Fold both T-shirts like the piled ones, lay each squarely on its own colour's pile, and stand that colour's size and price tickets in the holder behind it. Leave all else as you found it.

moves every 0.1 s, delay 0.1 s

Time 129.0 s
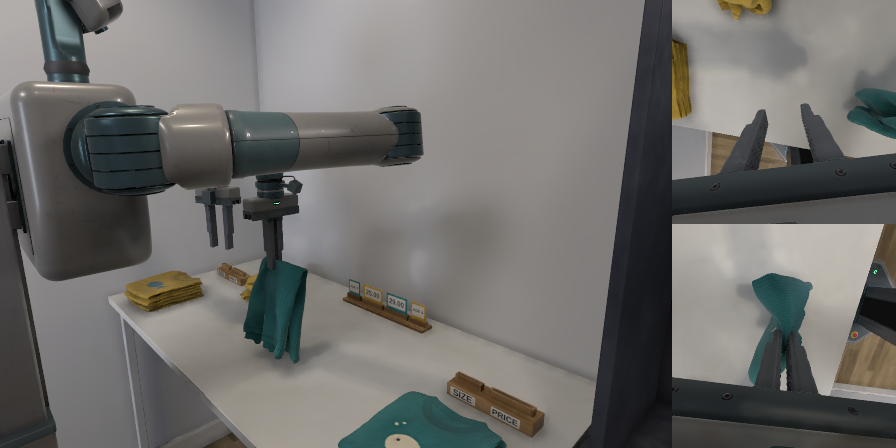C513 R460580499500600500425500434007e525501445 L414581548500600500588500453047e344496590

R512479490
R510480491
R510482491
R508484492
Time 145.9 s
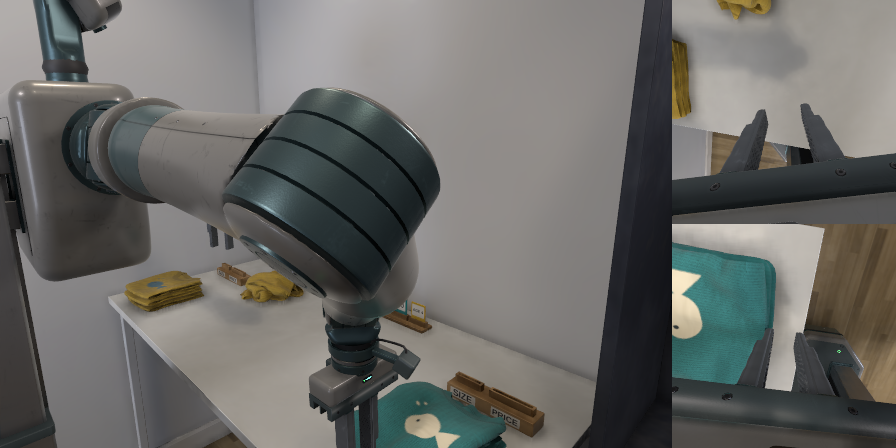C513 R505621383503600502425504433028e497508311 L415581547500600500588500453047e344496590

R500488501500495500507
R502477503499490501514
R504466504499486501500
R505461505499484502522
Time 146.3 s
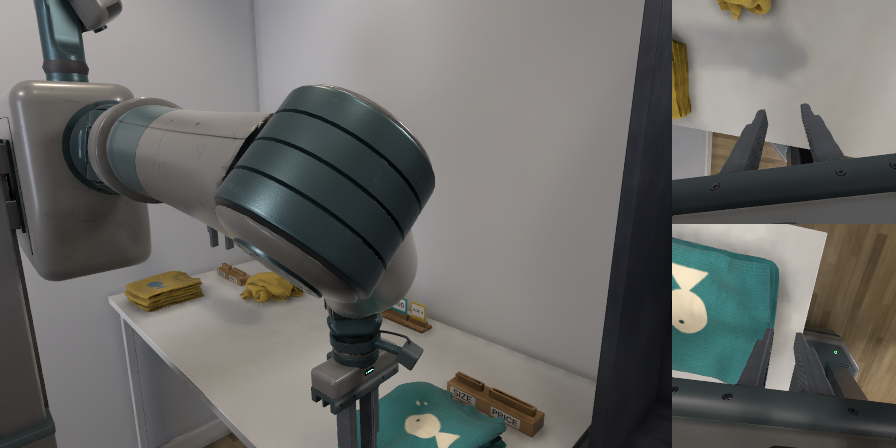C513 R506616384502600502431503428028e496507309 L415581547500600500588500453047e344496590

R506459505498483502500
R506459506498482502529
R508465508499480501500
R509473508499479500508
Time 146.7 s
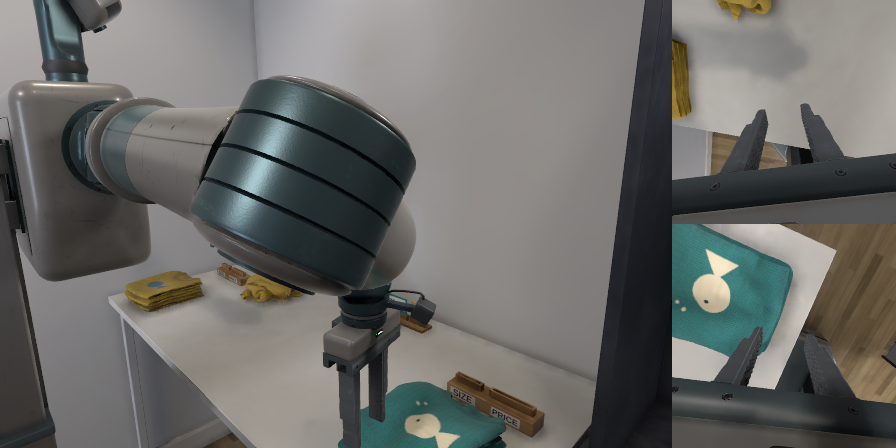C513 R508604386500600500446500416057e494506308 L415581547500600500588500453047e344496590

R510479509500478500500
R511481509500478500507
R511482510500477500500
R511482510500476500508
